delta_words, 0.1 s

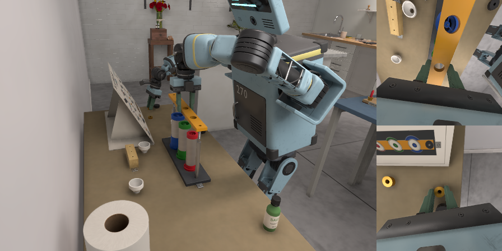R -210 605 1452, -25 95 -16, -54 0 84, 25. L 5 385 923, 3 100 -8, 94 0 35, 40. Base. Camera 1513, 2 45 89, 100 -4 0

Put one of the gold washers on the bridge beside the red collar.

R right 0 tipaway 0 close 6 L down 7 tipnear 1 close 12 B500500500
